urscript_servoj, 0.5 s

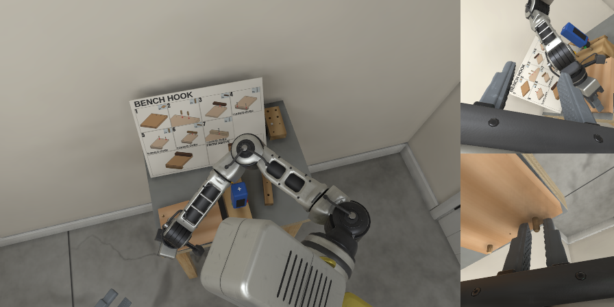R joints 87 10 -111 93 66 -64 69, 456 25 41, 32 7 -95, -39 92 -6, 16. L joints 26 74 -23 104 164 -70 28, 381 217 322, 0 -100 0, -35 0 -94, 52. Torso joints 464. Base. Camera 120 143 1253, 26 -36 -90, -81 -58 0
servoj([1.5209, 0.1711, -1.9455, 1.6244, 1.1433, -1.1086, 1.2058]) # right
rq_move(217) # right
servoj([0.4484, 1.2834, -0.4025, 1.8158, 2.8592, -1.2261, 0.4821]) # left
rq_move(134) # left
set_torso([0.464])
set_base([0.000, 0.000, 0.0000])

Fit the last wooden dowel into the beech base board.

servoj([1.5231, 0.1387, -1.9099, 1.5309, 1.2959, -1.1670, 1.0838]) # right
set_base([0.000, 0.000, -0.0002])
